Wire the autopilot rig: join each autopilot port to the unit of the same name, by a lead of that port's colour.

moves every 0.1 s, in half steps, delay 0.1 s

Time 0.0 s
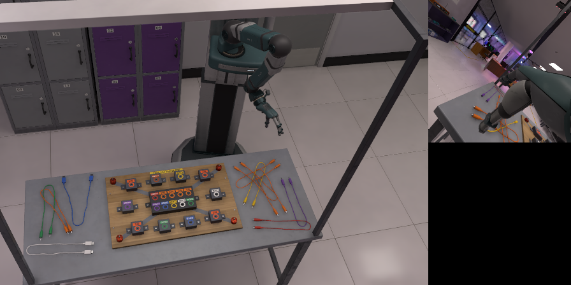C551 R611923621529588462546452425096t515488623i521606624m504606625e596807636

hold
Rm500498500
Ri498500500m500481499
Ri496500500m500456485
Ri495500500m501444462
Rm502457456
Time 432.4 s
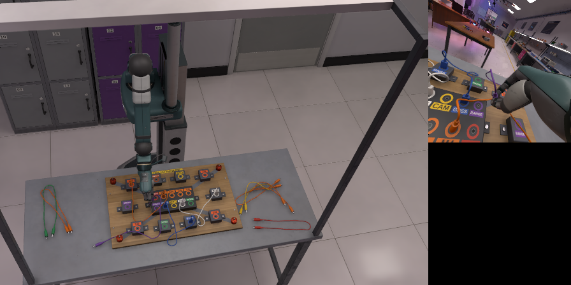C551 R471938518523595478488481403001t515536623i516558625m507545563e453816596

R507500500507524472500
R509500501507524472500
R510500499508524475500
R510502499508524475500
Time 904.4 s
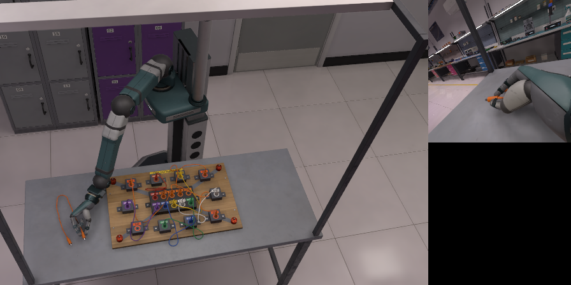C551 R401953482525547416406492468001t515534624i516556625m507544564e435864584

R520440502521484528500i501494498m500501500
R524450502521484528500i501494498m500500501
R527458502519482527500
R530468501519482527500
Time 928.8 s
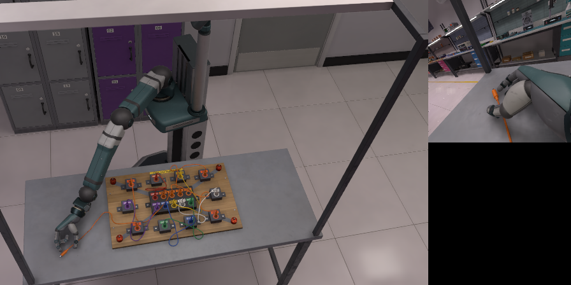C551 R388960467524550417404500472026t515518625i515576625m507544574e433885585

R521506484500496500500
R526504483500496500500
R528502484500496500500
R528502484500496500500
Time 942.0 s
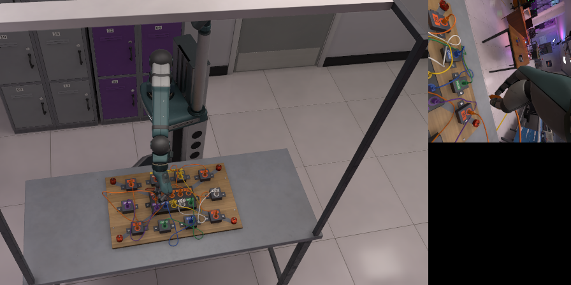C551 R480909502461590480561509421001t516535624i516559625m507544566e473821613

R521502515502486508500
R512500507502492504500
hold
hold
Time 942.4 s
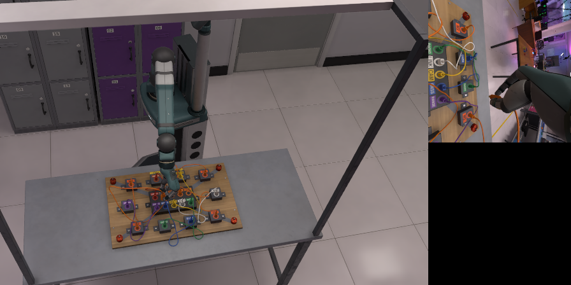C551 R484909506457587477570516430001t516535624i516559625m507544566e475820615

hold
hold
hold
hold
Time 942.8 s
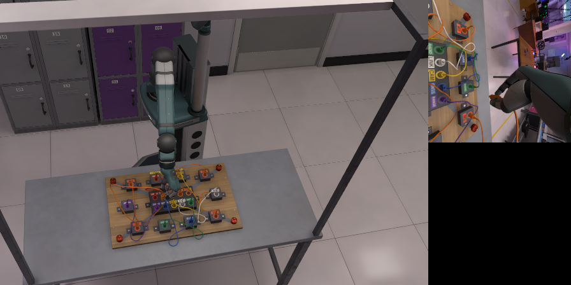C551 R485909506457587477570516430001t516535624i516559625m507544566e475820615

R501500503
R509504512500498500500
R520506526500496500500
R536512549500492500500
R551516567502488501500
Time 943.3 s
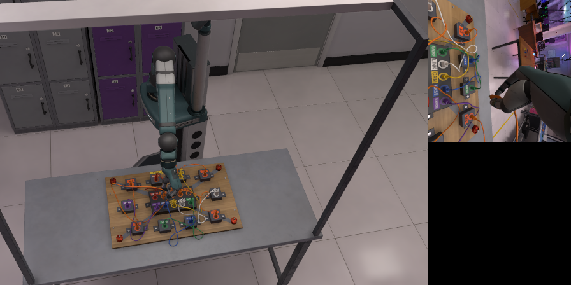C551 R487910508458588477571516431001t516535624i516559625m507544566e475819616

R563520579502484501500
R566522581502484501500t500506499i501495499
R565526580503484502500t500507498i501493498m500500499
R559532574503484502500t500508498i501492498m500500498
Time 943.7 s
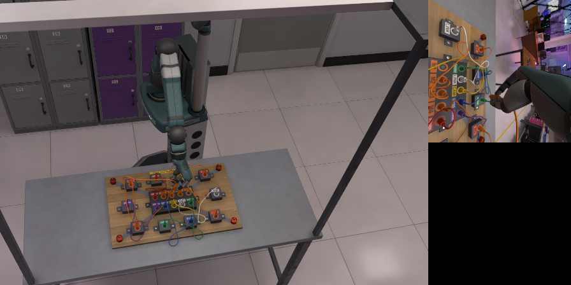C551 R498914523460587473577517439001t516536624i516559625m507544566e478814624

R547544558502486501500t500508497i501491497
R536556542502490501500t501509497i502490497
R525562529501494498500t501508497i502491497m500501499
R517558519501496498500t500504499i501495499
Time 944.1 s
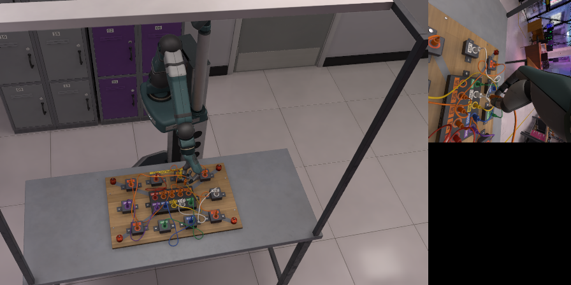C551 R508923535462587470583518447000t516537624i516559625m507544564e481813627

R511544513t500503499i500496499m500500501
R507526509
R504512505m500499502
R502504504t501504499i501495498
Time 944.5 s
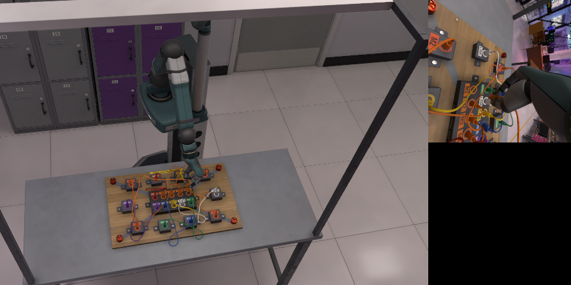C551 R510933538462588470584518449001t516536624i516559626m507545564e483816623

hold
hold
hold
R507510511493498496500
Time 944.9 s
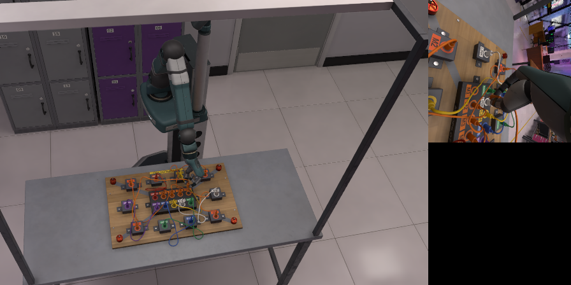C551 R511933539463588470584518449001t516536624i516559625m507544565e483816623

R511522520488498493500
R508532518
R502536508497500498500
R499540502
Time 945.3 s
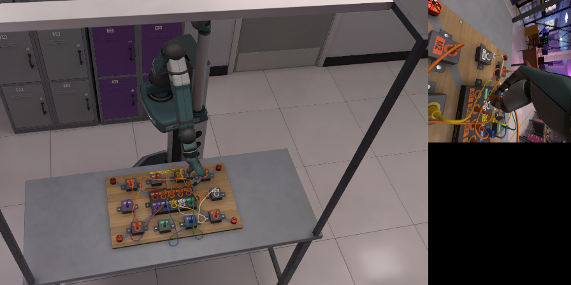C551 R512937541465587465585513448001t516536624i516559625m507544565e484817622

R499538502
R499524502
hold
hold
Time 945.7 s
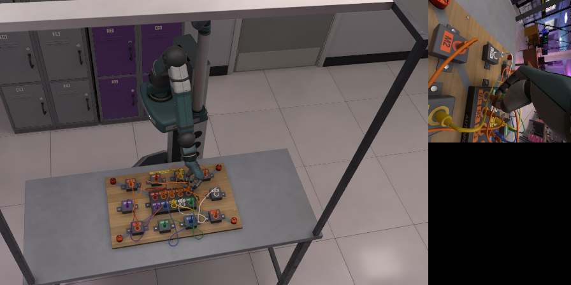C551 R512944542466587465585512448001t516536624i516559625m507544565e486820618

hold
hold
hold
hold
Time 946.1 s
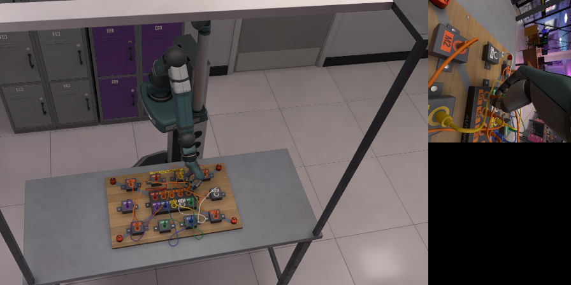C551 R512944542466587464585512448001t516536624i516559625m507544565e486820617

hold
hold
hold
hold
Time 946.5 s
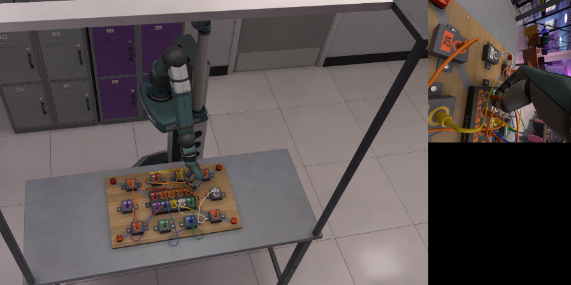C551 R512944542466587464585512448001t516536624i516559625m507544565e486820617

R499506502496500500500
R499514502494498499500
R498514499496498500500
R500506496
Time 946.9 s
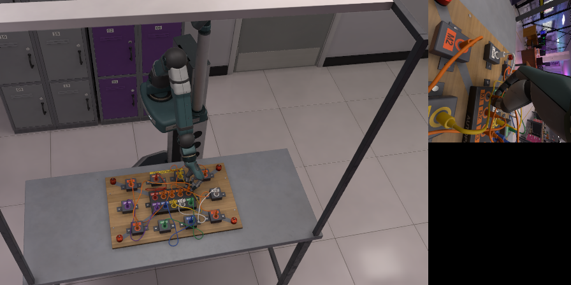C551 R512946542466586462585511449001t516536624i516559625m507544565e487821617

R500504496498500499500
hold
R499502502
R498502503
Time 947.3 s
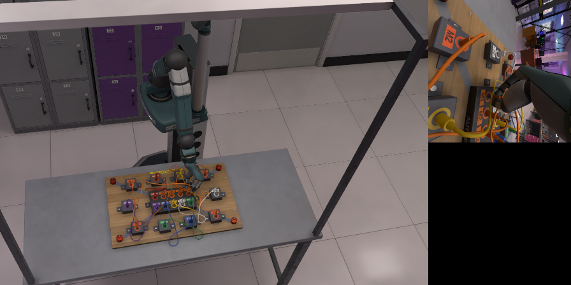C551 R512947541466586461585510449001t516536624i516559625m507544565e487821615

R499502502
R498502499
R499502497
R502502497t500505499i501494499m500500501
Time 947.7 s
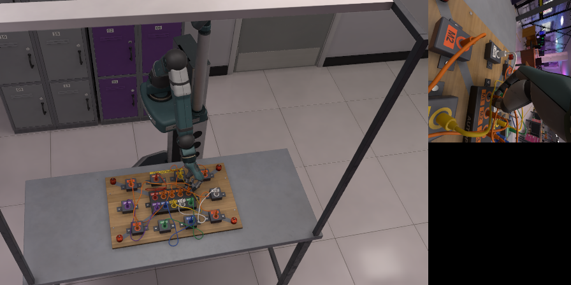C551 R512947541466586461585510448001t516536624i516559625m507544565e487821615

R503502499t500506498i501493498m499500500
Rt500507498i501492498m500500499
R499504502t501509497i501491497m500501498
Rt501510497i501490497
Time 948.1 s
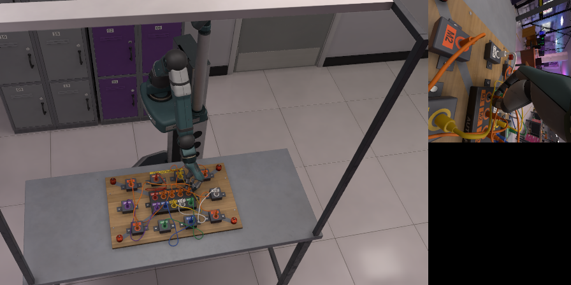C551 R512947541467586461585510449000t515536624i516558625m506544565e487822615

Rt501511497i501489496m500501498
Rm500500499
hold
hold
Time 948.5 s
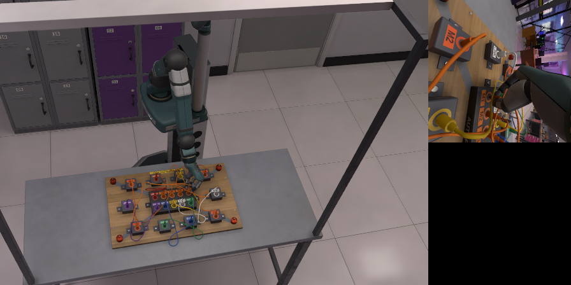C551 R512947541467586461585510449000t515536624i516557625m507545563e487822615

R497504501
R497506501t502512496i502488496
R497506501
R497508501
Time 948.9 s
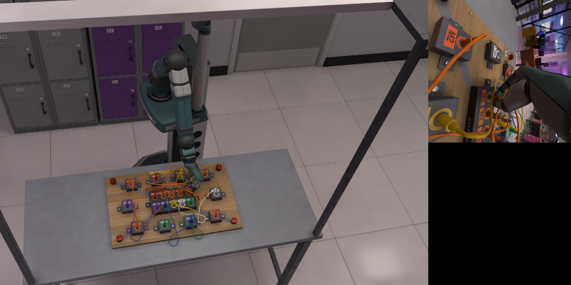C551 R512947541467586461585510448000t515536624i516557625m507545563e487822615

hold
R497510501
hold
hold
hold
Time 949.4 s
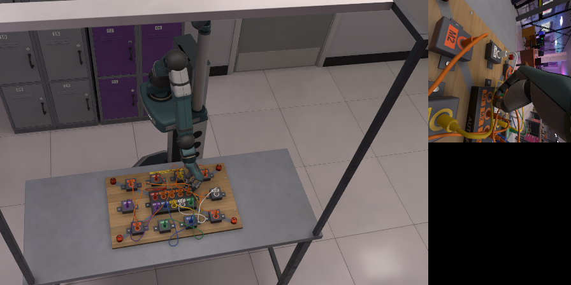C551 R512948541467586460585509448000t514536624i516557625m507545563e487822615

hold
R497510498t502513496i502487495
hold
R498512499
R498512499
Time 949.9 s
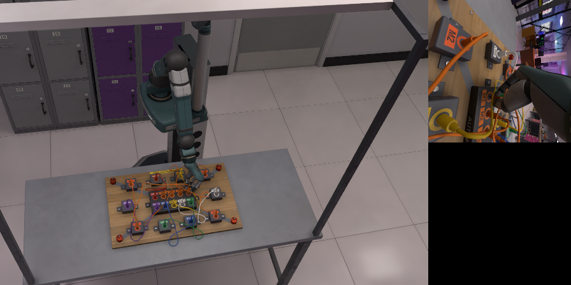C551 R512948541467586460585509448000t514536624i516557625m507545563e487822615

hold
hold
R498512499
hold
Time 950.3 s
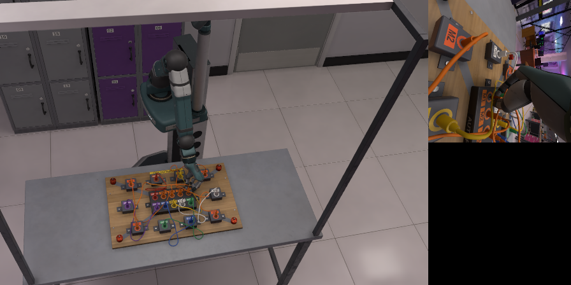C551 R512948541467586460585509448000t514536624i516557625m507545563e487822615

R501512498
hold
hold
hold
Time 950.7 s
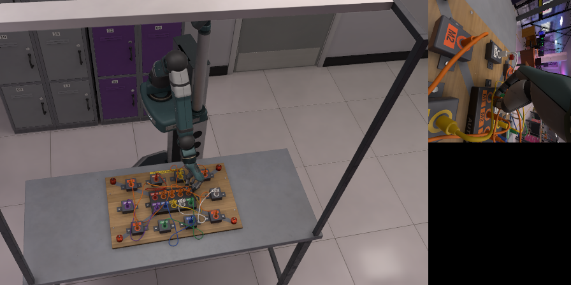C551 R513948541467586461585509449000t513536624i516557625m507545563e488822614

hold
R497510501t504515495i502486495
R498510503
R498512503
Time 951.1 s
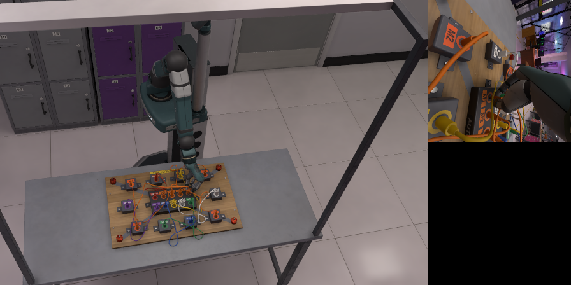C551 R513948541467586461585509449000t512536624i516557625m507545563e488823614

hold
R496512502
hold
R497512501
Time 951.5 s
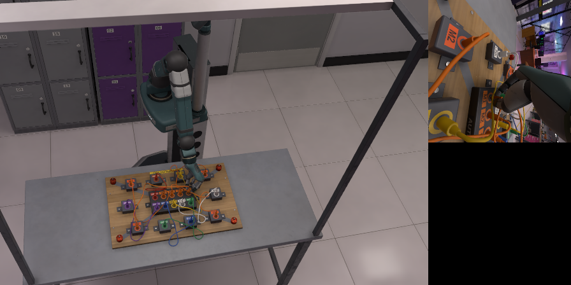C551 R513949541467586460585509449000t512537624i516557625m507545563e488823614

hold
hold
hold
R495514501t505516495i503485494
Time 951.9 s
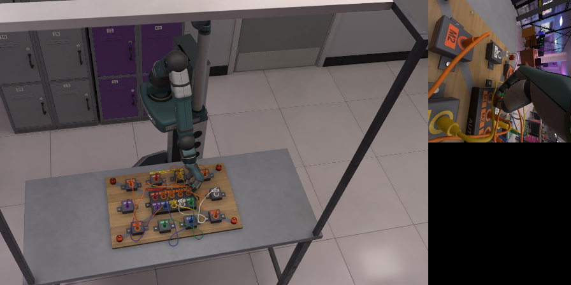C551 R513949541467586460585509449000t512537624i516557625m507545563e488823614

Ri503484494
R495514501
R495516501
hold
